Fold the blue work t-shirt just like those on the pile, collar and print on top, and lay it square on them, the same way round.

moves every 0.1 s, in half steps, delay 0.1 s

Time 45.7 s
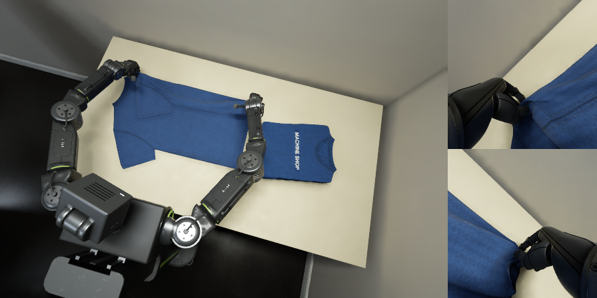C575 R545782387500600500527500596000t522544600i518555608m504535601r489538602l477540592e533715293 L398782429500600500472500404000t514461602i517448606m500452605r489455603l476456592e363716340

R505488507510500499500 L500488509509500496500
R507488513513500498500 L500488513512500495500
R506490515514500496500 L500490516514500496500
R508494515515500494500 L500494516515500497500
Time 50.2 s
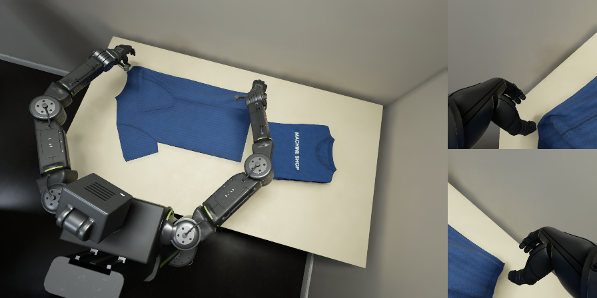C575 R545755390505599516527483595046t512510604i518568605m503569605r489569602l477571592e538702288 L399755431505599516473517405045t512489605i518432606m503432605r489432603l476429592e355702338

R473430440t500498500i500502500m500502500r500502500l500502500 L491430433494500503500i500498500m500498500r500498500
R472436439492500502500i500502500r500502500 L491434433493500501500t500502500i500498500m500498500r500498500l501498500
R472438439t500498500i500502500m500502500r500502500l500502500 L492438434493500501500t500502500i500498500m500498500r500498500
R472444442494500503500 L493444437493500501500m500498500
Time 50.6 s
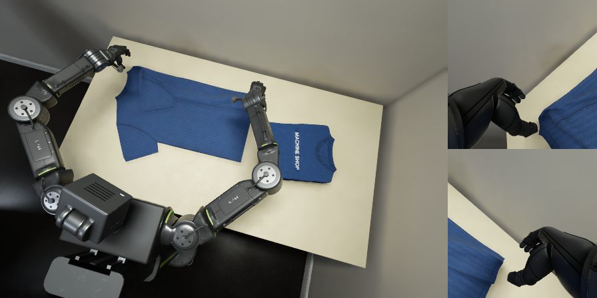C575 R541744381504599513527486595050t512508604i518571605m503571605r489571602l477573592e543694279 L398744421503599514473514405050t513492605i518429606m503430605r489429603l477426592e346694334

R473448444495498502500t500498500i500502500m500502500r500502500 L494448440t500502500i500498500m500498500r500498500l500499500
R475456450495498502500i500501500 L494456444495502502500
R477462454495498502500i500501500l500501500 L494460449495502502500m500499500
R481466460 L497466455t500501500l500499500
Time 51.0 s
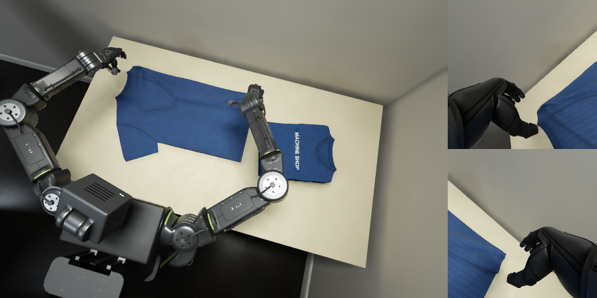C575 R537736372503599511527489596054t512506604i518572605m503572605r489573602l477574592e547690272 L397736412503599511473511404054t513494605i518427606m503428605r489427603l477425592e339689329

R481472467496500503500 L498472462
R489482478 L498482474497500501500
R493490487
hold
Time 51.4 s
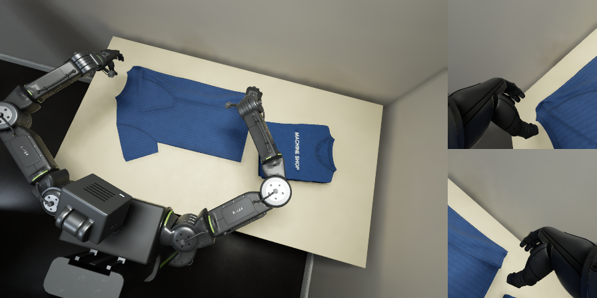C575 R535732368502600509527491596054t512506604i518573605m503573605r489573602l477575592e548688268 L396733407502600509473510404054t513494605i518427606m503427605r489427603l477425592e335688326

hold
hold
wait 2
L500498500
hold
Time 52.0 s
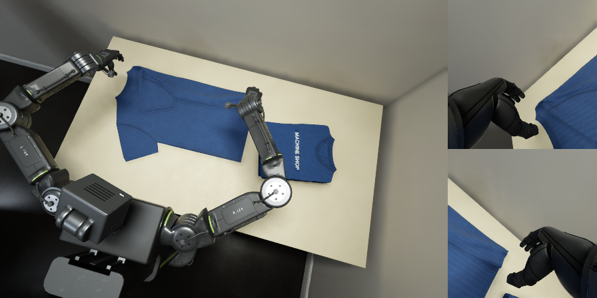C575 R535732367502600509527491596054t512506604i518573605m503573605r489573602l477575592e548688268 L396732406502600509473509404055t513494605i518427606m503427605r489427603l477425592e335688326

hold
hold
hold
R499494497e495490504 L499494497e505492503
R499484497e495478504 L499484497e504482500
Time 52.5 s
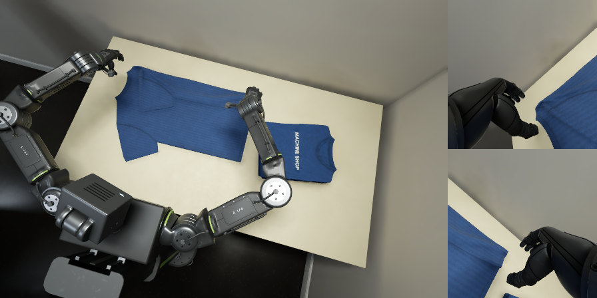C575 R535732367502600509527491596054t512506604i518573605m503573605r489573602l477575592e548688268 L396732407502600509473509404055t513494605i518427606m503427605r489427603l477425592e336688326

R499468497e495466504 L499468497e504466502
R499452497e497454505 L499452497e504454502
R499436497e497444505 L499436497e504444502
R499432497e497442505 L499432497e504442502
